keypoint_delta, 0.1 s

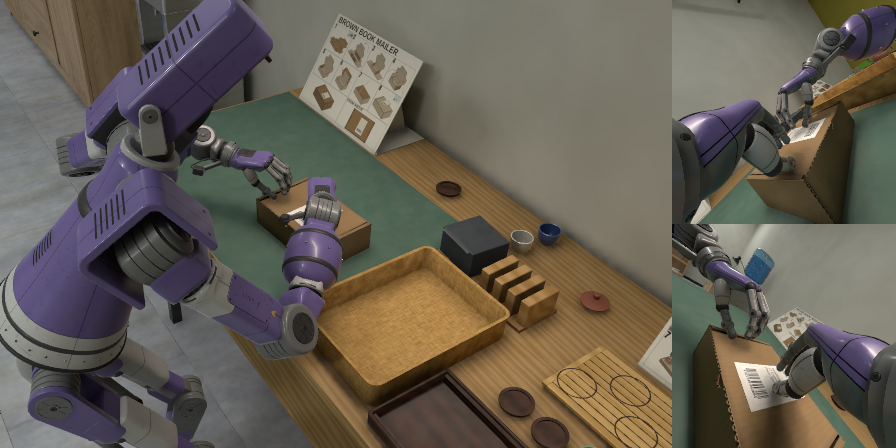R -10 993 1377, 1 86 51, 0 -51 86, 17, tips 15 28 125, 21 60 126, 4 61 125, -12 61 121. L -106 996 1435, 59 79 -18, -75 62 23, 21, tips 15 -30 124, 21 -66 125, 4 -67 126, -12 -67 121. Base. Camera 1894, 2 60 80, 100 -4 0

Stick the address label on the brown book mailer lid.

R490505481500506486500494508t500488501i500500500m500501500r500501500 L501502500494506502506496498t499507501i500500500m500500500 B500500500
